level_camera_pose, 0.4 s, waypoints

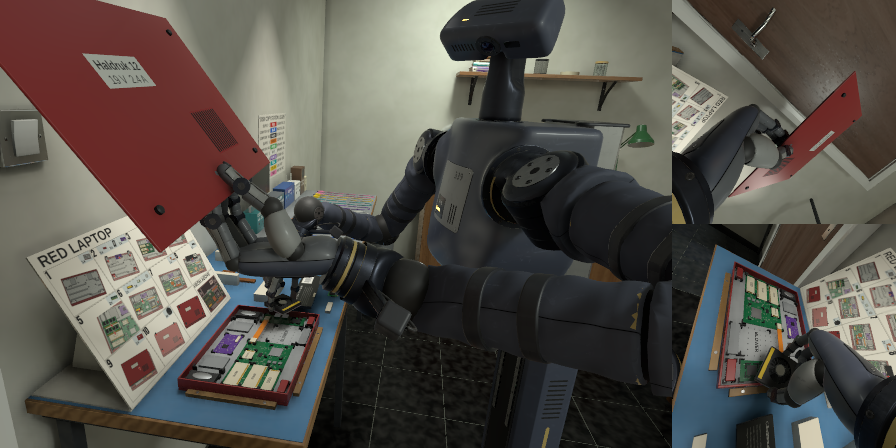R -106 461 883, 0 100 1, -61 1 -79, 38, tips 15 11 125, 15 83 126, 6 46 62, -11 42 56, -22 42 51. L -106 79 393, -51 -86 9, 86 -50 6, 0, tips 15 -41 124, 20 -53 125, 5 -51 125, -12 -48 117, -28 -53 108. Base. Camera 522, 1 29 96, 100 -4 0
R473615471500600501439501421038t500500500i500500500m500500500r500500500l500500500 L473520348449414509586450506000t500500500i500500500m500500500r500500500l500500500 B500500500

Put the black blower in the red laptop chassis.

R476617456500600500475500403023t501515499i501485499l501499501 L473520348450414509586450506000t500462477i499524487m499510494r501503499
